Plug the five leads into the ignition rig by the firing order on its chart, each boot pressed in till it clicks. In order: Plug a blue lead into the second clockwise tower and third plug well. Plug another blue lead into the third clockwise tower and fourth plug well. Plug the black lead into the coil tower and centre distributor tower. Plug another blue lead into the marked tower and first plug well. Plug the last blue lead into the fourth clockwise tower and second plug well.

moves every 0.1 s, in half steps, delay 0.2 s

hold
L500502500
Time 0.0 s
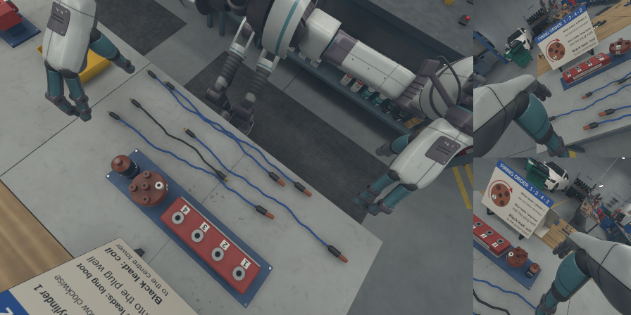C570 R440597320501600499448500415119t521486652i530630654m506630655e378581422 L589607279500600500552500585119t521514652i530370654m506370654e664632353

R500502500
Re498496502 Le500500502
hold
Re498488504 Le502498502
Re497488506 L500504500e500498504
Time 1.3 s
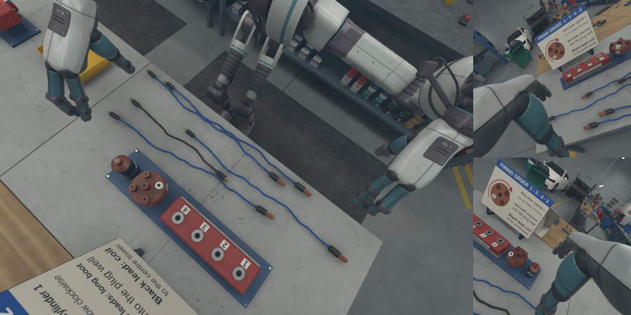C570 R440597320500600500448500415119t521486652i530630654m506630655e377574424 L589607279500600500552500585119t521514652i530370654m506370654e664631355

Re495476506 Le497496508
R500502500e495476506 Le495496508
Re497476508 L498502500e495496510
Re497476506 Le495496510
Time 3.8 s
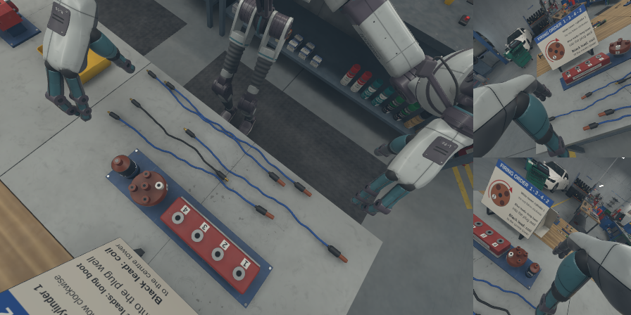C570 R440597320501600500448500415119t521486652i530630654m506630655e377551430 L589607278500600500552500585119t521514652i530370654m506370654e661626364

B484520494
B481524492
B478528491
B475531490
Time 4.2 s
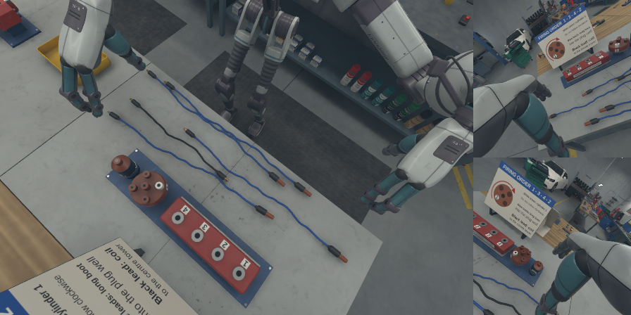C570 R447597323501600499446500416119t521486652i530630654m506630655e383551433 L595607279500600500553500585119t521514652i530370654m506370654e667626364

B473533489
B472535489
B470537488
B469539488
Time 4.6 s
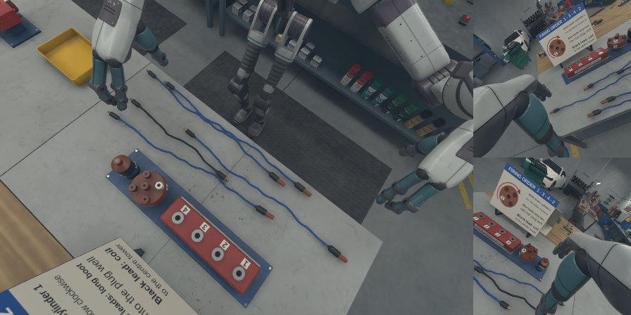C570 R459597328501600500444500417119t521486652i530630654m506630655e399551439 L606607279500600500556500583119t521514652i530370654m506370654e680626362

B469539487
B469539488
R500500500 B470538488
B471536489
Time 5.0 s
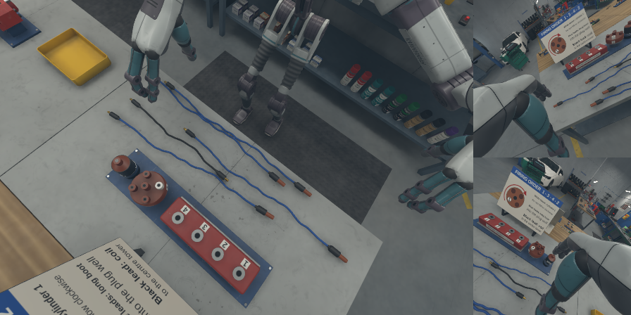C570 R477597333500600499441500420119t521486652i530630654m506630655e423551448 L622607279500600500559500581119t521514652i530370654m506370654e701626358

B473534489
B474532490
B477529490
B480525492
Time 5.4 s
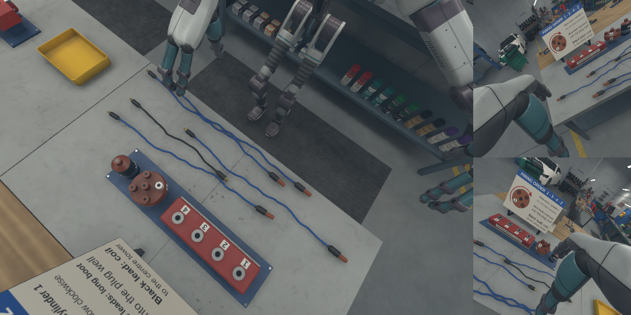C570 R490596337500600499438500421119t521486652i530630654m506630655e437551453 L634607279500600500561500579119t521514652i530370654m506370654e712626356

B483521493
B486517495
B490513496
B493508497
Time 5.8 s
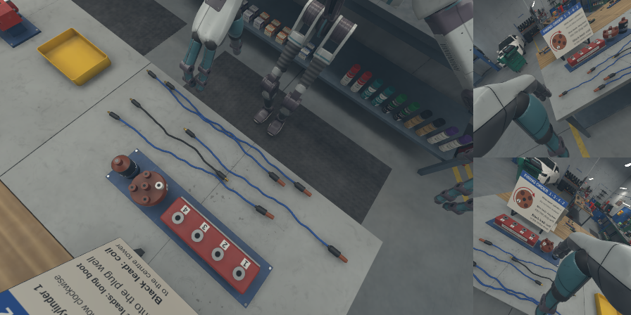C570 R501596340500600499436500423119t521486652i530630654m506630655e453551458 L643607278500600500563500577119t521514652i530370654m506370654e725626353

hold
hold
hold
L498500500
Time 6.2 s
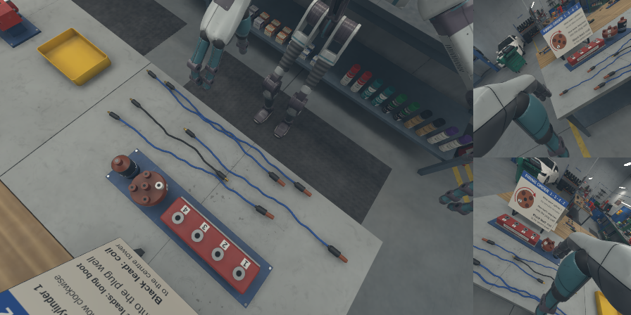C570 R503596341500600499436500423119t521486652i530630654m506630655e456551459 L645607278500600500564500577119t521514652i530370654m506370654e727626353

hold
hold
hold
hold
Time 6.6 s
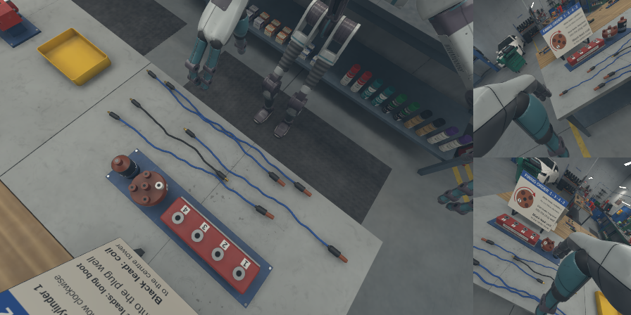C570 R502597341500600499436500423119t521486652i530630654m506630655e455551459 L644607278500600500564500577119t521514652i530370654m506370654e727626353

hold
hold
Li499500500m500508500
Li496500500m500532494
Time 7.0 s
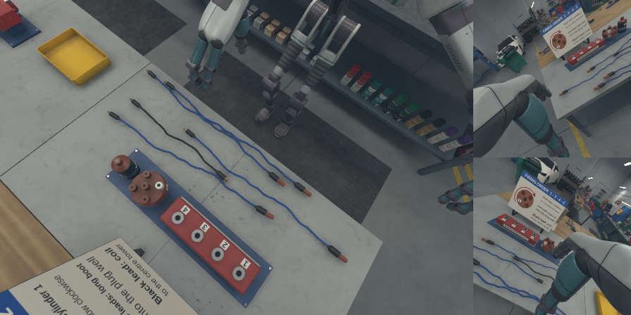C570 R502597341500600499436500423119t521486652i530630654m506630655e456551459 L644607278500600500564500577119t521514652i530370654m506370654e727626353

Li493500499m501562471
Li493500499m502564445
hold
hold
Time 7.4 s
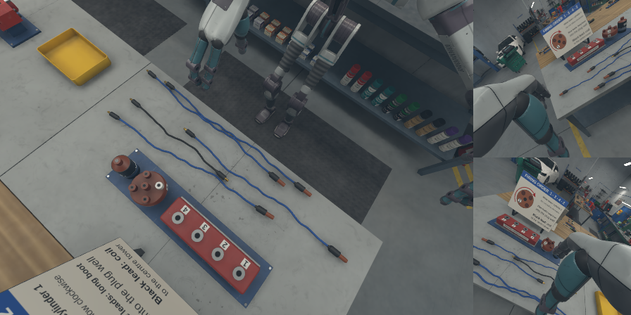C570 R503597341500600499436500423119t521486652i530630654m506630655e456551459 L644607278500600500564500577098t521514652i525371653m506420638e727626353

Lm501503491
Lm501501493
hold
Ri499500500m500498500
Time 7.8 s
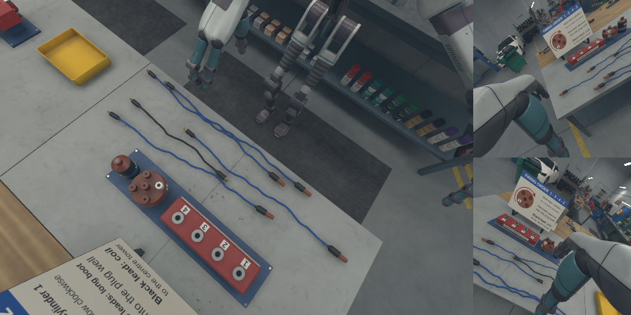C570 R502597341500600499436500423119t521486652i530630654m506630655e456551459 L644607278500600500564500577085t521514652i522371653m508446596e727626353

Ri497500500m500476498
Ri494500500m501446482
Ri493500499m502433454
Rm502451448
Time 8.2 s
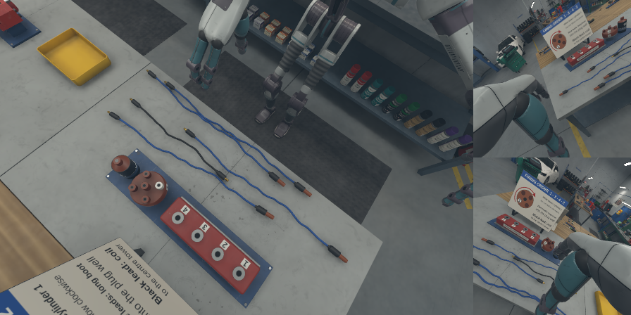C570 R502597341500600499436500423110t521486652i527630653m506604651e456551459 L644607278500600500564500577085t521514652i522371653m509446593e727626353

Rm502478462
hold
Rm501498492
Rm500500494
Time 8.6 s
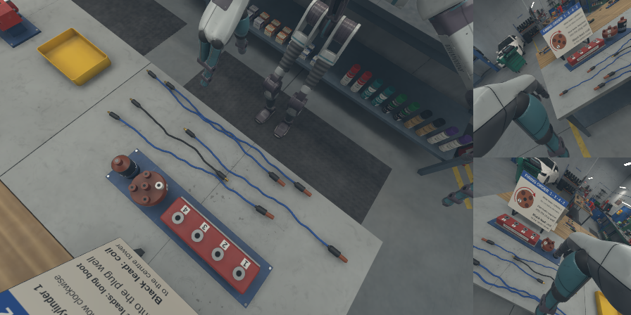C570 R502597341500600499436500423084t521486652i522626654m508555600e456551459 L644607278500600500564500577085t521514652i522371653m509446593e727626353

hold
hold
hold
hold
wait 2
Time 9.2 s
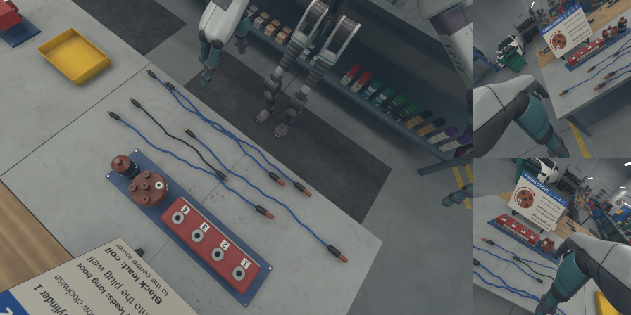C570 R502597341500600499436500423084t521486652i522625654m508555593e456551459 L644607278500600500564500577085t521514652i522371653m509446593e727626353

hold
R498508500502500502500t500503501i499496501 L494506495500496498500t500497501i500510502
R494516497t500506501i499493500 L489514489498490496500t500493501i500514502
R488530495505500507500t500510501i500490500 L478526480497482492500t500490501i500515501
R482542494507500509500t500511500i500491499 L469534473495476489500t500489500i500512500
R481550494509500509500t500511500i500491499 L463540466495472487500t500490500i500511500
R481550494509500511500t500510500i500491500e504508484 L461542466495472487500t500490500i500511496
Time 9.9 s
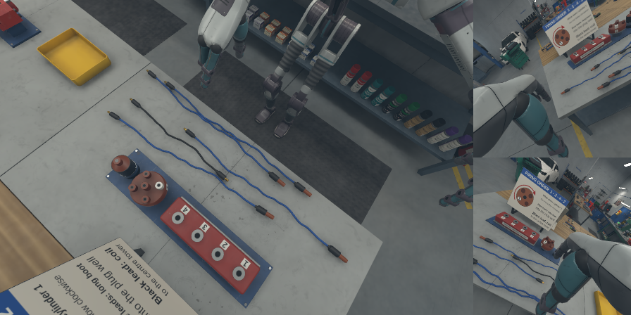C570 R501600341498600501436500423073t522493653i521617655m508555593e456552457 L642610276503600500558498581071t522507653i522384655m509446593e728623352

R482546494507500511500t500510500i500490496e506506482 L465536468493474489500t500489500i501511490
R484538494505500509500t500510499i501490490e503510486 L471532473493478491500t500490499i502510485
R486536495505500507500t500510494i502490485e503510486 L474530475495480491500t500490494i502509485
R488532495505500507500t502512486i503491485 L476526475495480493500t502489486i502509491e471494471
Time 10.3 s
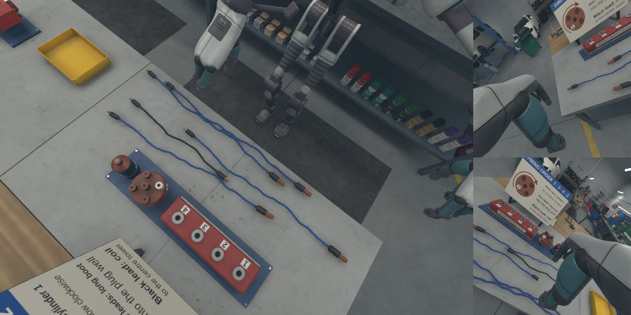C570 R496611339490599508436500423051t522507653i522603652m508555593e456555453 L634619268514599498538496592048t522492653i522402648m509446593e729607345

R488534497505500507500t502511482i502491491 L474528477495482493500t503489482i502509496e451544469
R488530495505500507500i502490496 L472528477495482493500t502491486i501502499
R484538494505500509500t500506493i501490499 L469532473495478489500t500492493i500503500
R482548494507500511500t500508498i501494500 L465538468495474487500t499491498i500503500e426538460
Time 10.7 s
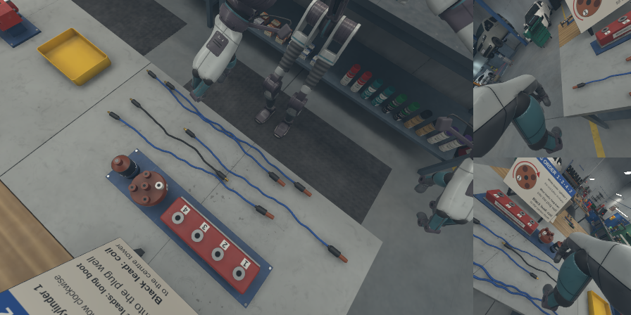C570 R494617339486598512436500423032t524521641i525591636m508555593e457557451 L630625264519598498526497596030t524479641i525412636m509446593e723608341

R481552494509498511500t500510499i500497500 L459542466495476485500t499500503i500504499m500500499e421538462
R479550492509498511500 L459542464493482485500t500505501i500501500e423538468
R479554494509500511500t500497499i500498499 L459546466493496485500t500503499i500501500e438534478
R481552494507500511500t501500498i501493497m500500498 L461542468491510485500t501497497e459522486
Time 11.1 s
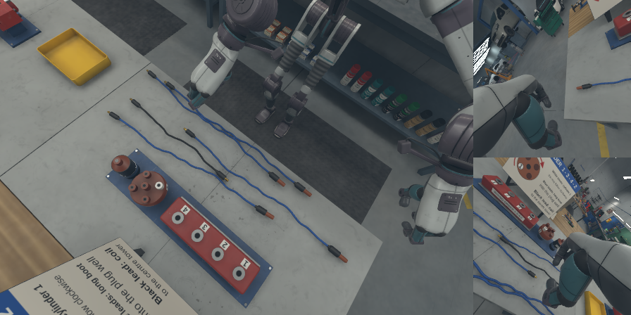C570 R490626338479596517436500423018t524530634i526582636m508555593e458559447 L624632258527596500509498600019t524470634i525416635m509446593e708617333

R482550494507500511500t500499500i500499500m500499500 L463542468493522487500t500497498m500500501
R482550494507500511500t500503501i500502501m500500501 L463544470493528487500t500496500
R482552494509500511500t500501501i500503501e510512477 L463544468493530487500t500498499i500502499
R481554494509500511500t500502500i500502500 L463546468493532487500t501492498i501508497m500500497e484520500
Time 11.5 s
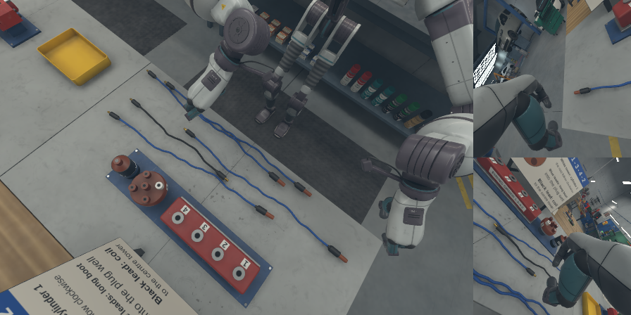C570 R485639337471593524436500423014t524532633i526579634m508554592e460564441 L615642249537593493515501599020t524471633i525417635m509446593e696624329

R479550492509498511500t500502500 L463544466495532487500t500498500i500499500m500500499e484524502
R481554492509498511500 L465548468495532487500t500499501
R481550494507500511500 L465542468493532489500m500500502
R481554494507500511500 L465544468493532489500
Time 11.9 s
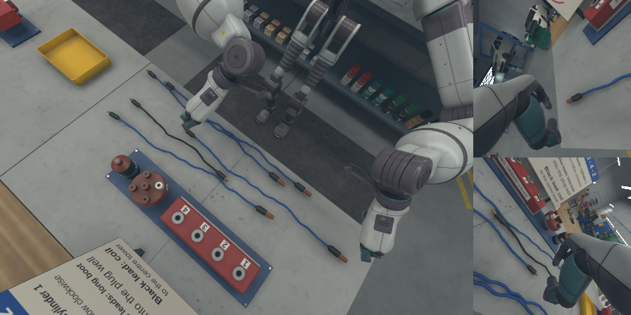C570 R481649336465589529436500423014t524534633i526582635m508555593e462567437 L608651243543589483534502594012t525466632i526421634m509446591e693627329

R481550494507500511500e515520473 L465544470495530487500
R481548494509500511500e517520472 L467542470495530489500
R484538494507500509500e512516481 L474534475495524491500
R492526497503498506500e507512489 L486522484496516496500
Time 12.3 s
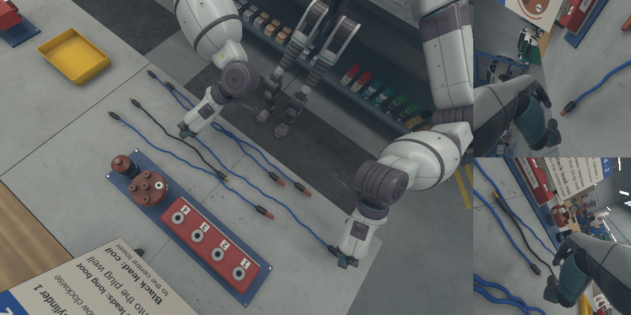C570 R476659334459584535436500423014t524534633i526582635m508555593e465572432 L601660236546584470554501584016t524468633i526416635m509446593e689630328

R496512500e502506496 L493510493498508498500
Re500502500
L500500500
hold
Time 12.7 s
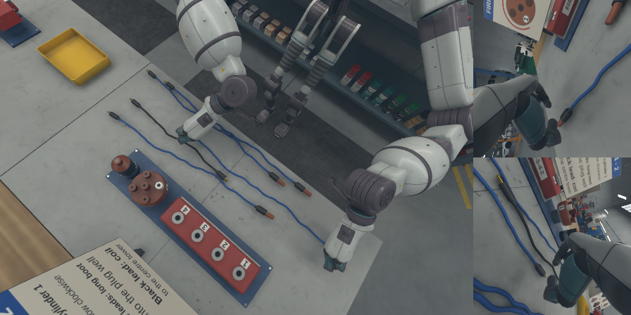C570 R474665334454581537437500423014t524534633i526582635m508555593e467575429 L597665232546581463564500577016t524468633i526416635m509446593e687631328

hold
hold
Le506492499
Le511472491
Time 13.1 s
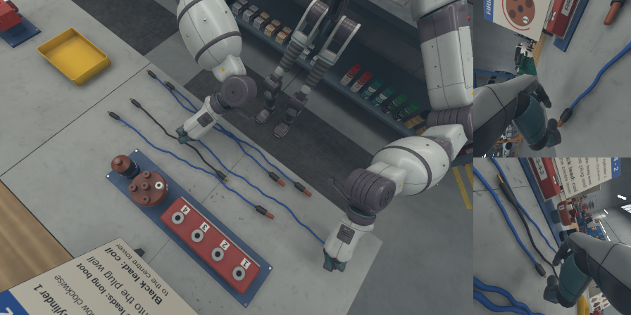C570 R474665334454581537437500423014t524534633i526582635m508555593e467575429 L597665232545581462564500577016t524468633i526416635m509446593e687631328

Le515458487
Le516452486
Le514454485
Le511456487
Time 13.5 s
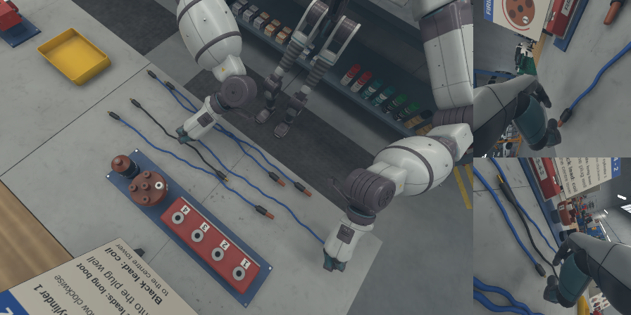C570 R474665334454581537437500423014t524534633i526582635m508555593e467575429 L597665232546581462564500577016t524468633i526416635m509446593e688626326

L502498498e511456489
Le507456489
Le507458491
Le505458490
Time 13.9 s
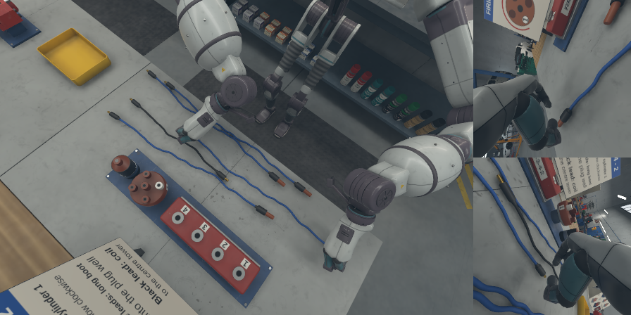C570 R474665334454581537437500423014t524534633i526582635m508555593e467575429 L596665232546580462564500577016t524468633i526416635m509446593e691616323

Le505464492
hold
hold
hold
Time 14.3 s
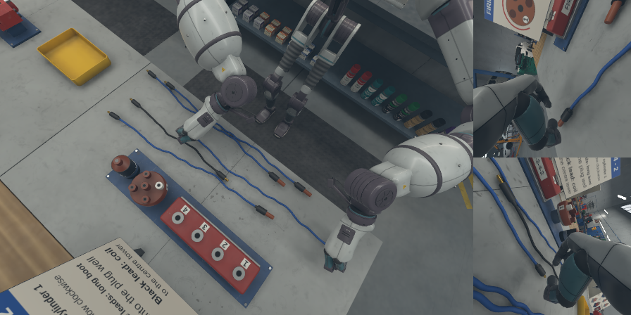C570 R474665334454581537437500423014t524534633i526582635m508555593e467575429 L597665232546581462564500577016t524468633i526416635m509446593e691608321

R500508500 L500506500
R498518502 L502514498
R498532502500498500500 L502526498
R496536502500496500500 L502534498500498500500
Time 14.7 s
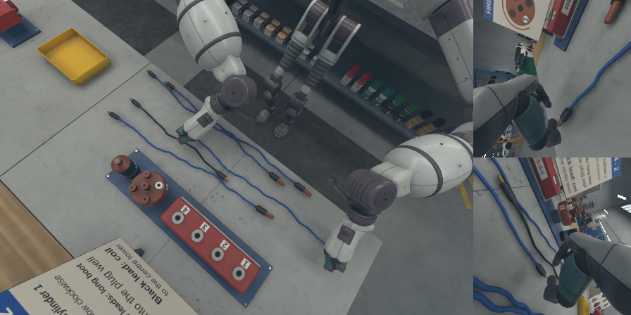C570 R474667334454581537437500423014t524534633i526582635m508555593e467576429 L597666232545581463564500577016t524468633i526416635m509446593e691608321

R500532504 L502536498
R503522506 L500532498
R507514511e500502500 L500526500
R509508513 L502522500
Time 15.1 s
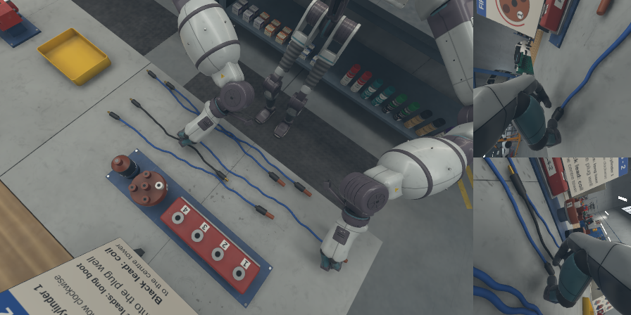C570 R474673334454581536438500422014t524534633i526582635m508555593e467579429 L597672231546581463563500577016t524468633i526416635m509446593e691610322

R509508511 L502520500
R507514507 L500520500e498502500
R502516502 L500520502e498500498
R500514500 L500522502500500500500
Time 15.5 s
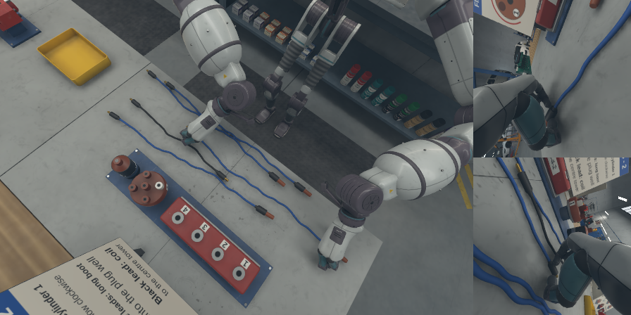C570 R475675337454581536438500421014t524534633i526582635m508555593e466580429 L597676231546581463563500578016t524468633i526416635m509446593e690612322

R500514500t500501499i500499500m500500499
Rt501503499i501496500m500500497 L498522500502500498500i500501501
Rt501505498i501494499m500499496
Rt501506498i501493498m500500496 Li500500501
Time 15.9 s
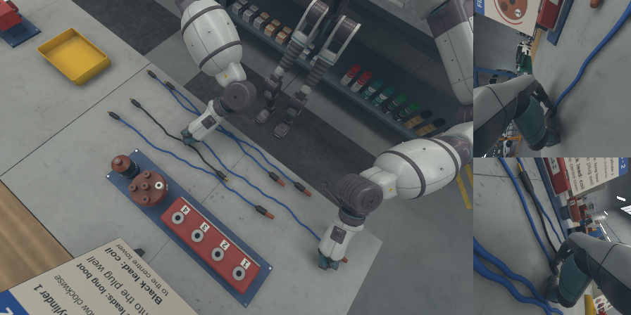C570 R475676337453581536438499422013t524535633i526583634m508555593e466581429 L598676231545581462563502578016t523467633i525416634m509446593e690612322

Ri501494499m500500496 Lt501498500i500501500m500500498
R500510498t499495502i499503503m500500503 L498516500t501495499i500503500m500501496
R500504498m500500505 L498506500i500504500
R500502498t499498502i499501503 L498504500t502493498i501507499m500500496
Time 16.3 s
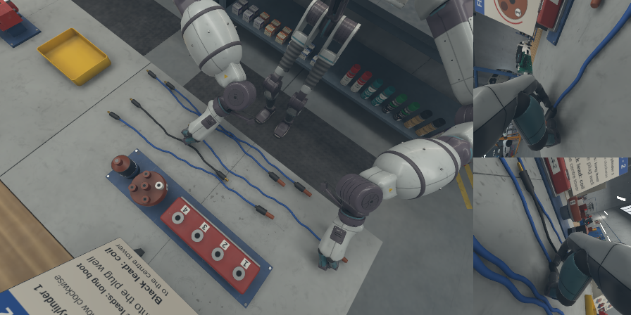C570 R475676337453581535438499422005t525541631i527577632m508555588e466581429 L598676231545581462562502578016t523467633i526416634m509446592e690612322

Rt500502501i500498502 L500502500t501491497i501510497m500500496
R496504500t500504501 Lt501491497i501509497m500500496
Rt500505500i500497501 L500502500t501492498i501507498m500500496
Ri500497501 Lt501494498m500500496
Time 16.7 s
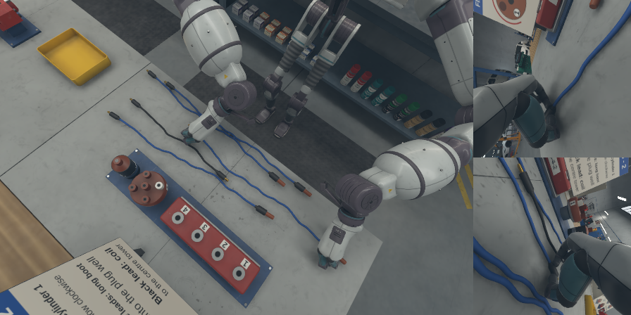C570 R476675337454581536438499422007t524538633i527577634m508554593e466581429 L597677231545581463563501578005t525459631i527422633m509446587e690612322

Rt501503500i500500501 Lt500493498i501508498m500500496
Rt501501499i500499500m500500499 Lm500500496
Rt501506497i501495498m500500496 Lt501491497i502510497m500499497
Rt502510495i502490496 Li502511496
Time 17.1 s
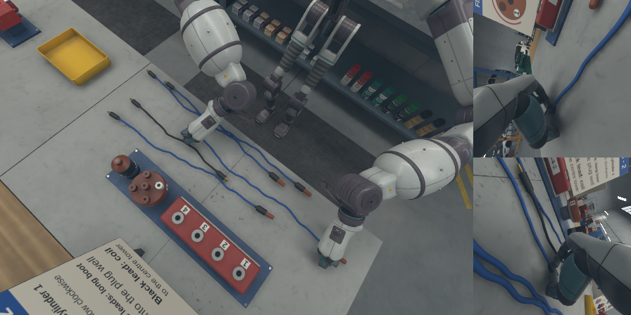C570 R476675337454581536438499422004t524541634i527575634m508554593e466581429 L597676232546581463563500578004t525458631i526422634m509446581e690612322

Ri502490496m500500496
Rt502511495i502490496m500500496 Lt501490496m500499499
Rm500500496
Rm500500496
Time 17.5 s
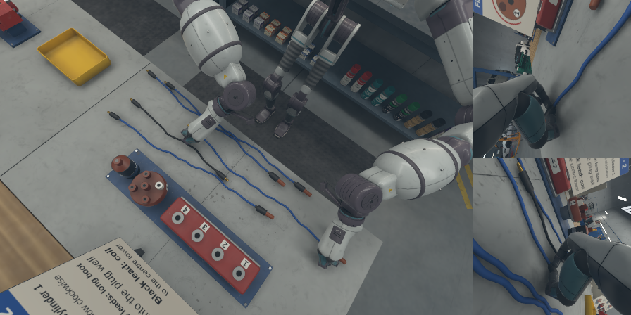C570 R475675337454581536438499422002t524542633i527574634m508555588e466581429 L597676232546581463563500578004t525458632i527422634m509445580e690612322

Ri501490496m500500496
Rm500500496
L500502498502500502500
Rm500500497 L500498500505500507500
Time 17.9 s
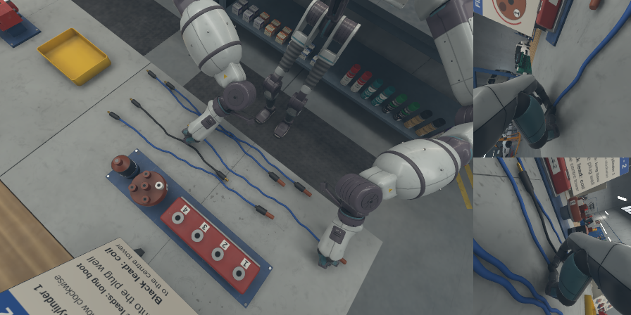C570 R475675337454581536438499422002t524542633i527574634m509555582e466581429 L597676232545581463563500578004t525458632i527422634m509444579e690612322

R500502500 L498490502513500513500
Rm500501498 L494482503518500520500t501493498i501508497
R500500500 L491474505521500526500t501495498i501506497
R500498500 L491472507523500529500t501493498i501508497
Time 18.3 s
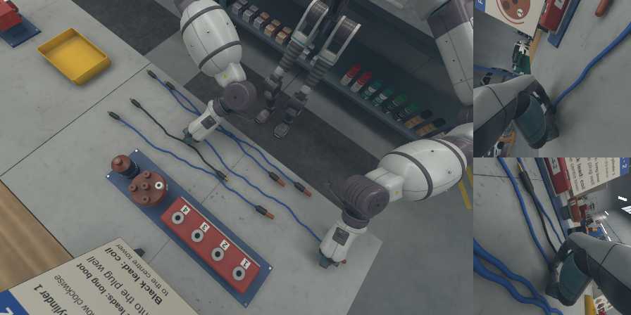C570 R476675337454581536438500422002t524542633i527574634m509555580e466581429 L597675232540586468563500578004t524458632i527423635m509444579e692611322

R500496500 L493472507523500529500t501492497i502509496
R500496500500502500500t501508496i501493498m500500499 L493474507525500531500t501491496i502510495
R500496500t501505497i501496499 L489472511525502531500t501490496i502511495
L487472511525502531500e518484506
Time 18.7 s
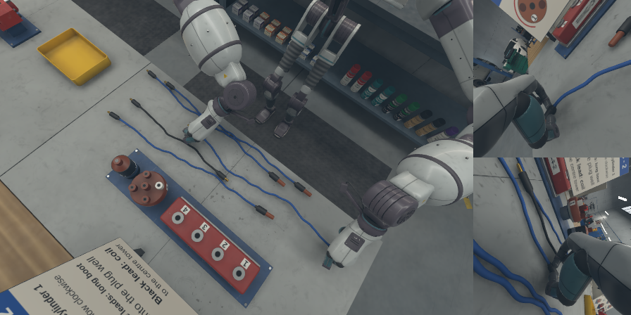C570 R475675337454581536438500422003t524542633i527574634m509556579e466580429 L593669235519597485563500578004t525458632i527423635m509444579e697607323

L485470513525500531500t501491497i502510496
Rt501505498 L482468516525500531500t501489496i502511495
R500502500500502500500 L482470518525500529500t501491496i501510495
L482468516525500529500t501490496i501511494
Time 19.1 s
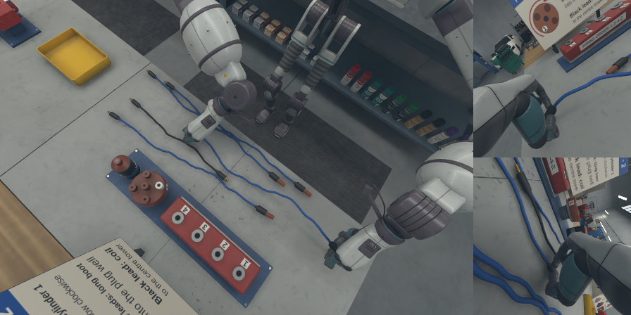C570 R475674337454581537437500422003t524542633i527574635m509556578e466580429 L590663238500600500564500577004t524458632i527423635m509444579e699605324

L480468518525500531500t502489496i502512494
R500500500 L478470520525502531500
R500498500500502500500 L473470523525502531500
R500496500 L469472525525500529500
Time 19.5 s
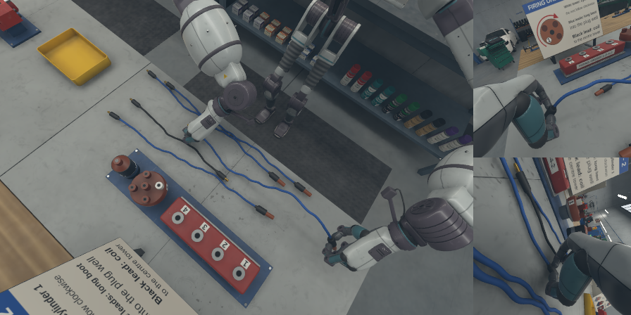C570 R475674337454581537437500423003t524542633i527574635m509556578e466580429 L584655243476595520564500577004t524458633i526423635m509444579e701605325

R500496500 L469476527525500529500e500508502
R500494500500502500500 L467474529525502531500
R500494500498502498500 L469474529523502529500
R500494500497502494500 L469478529523502527500
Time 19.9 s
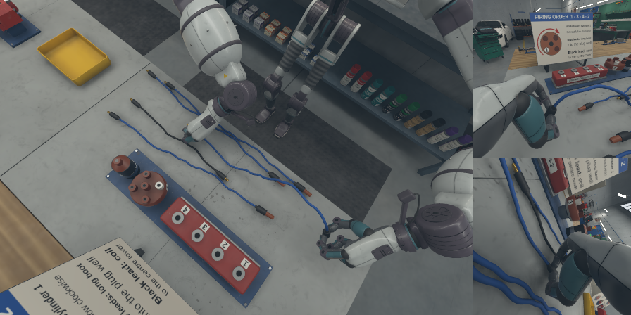C570 R475673337455581538436500424003t524542633i527574635m509556578e466580429 L576649249458583536565500576004t524458633i526423635m509444579e701607326

R498496500491502487500e486496521 L469480525520500524500
R498496500484500480500 L470484523518500520500
R496496500478500476500t501506498i500494498 L472484521514500518500t501491496i502510495
R496496502475500471500 L474484521514500516500t501495498i501507497
